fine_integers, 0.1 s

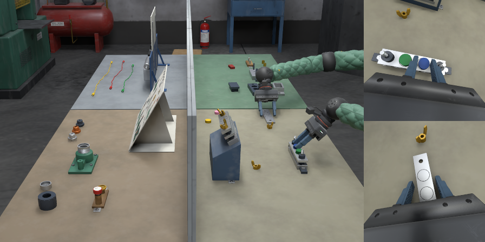R 853 -130 898, -7 65 -75, 99 10 0, 55. L 780 309 938, 68 4 -73, 6 -100 0, 32. Camera 1111 2035 1730, 7 -92 -38, -100 -7 -1
85308,-13047,89766,-17023,-18805,-6331,5459,77975,30890,93799,-28978,-843,-11454,3163

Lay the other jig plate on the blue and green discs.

85292,-13068,89784,-17017,-18800,-6359,2359,77950,30887,93860,-28973,-844,-11460,3163
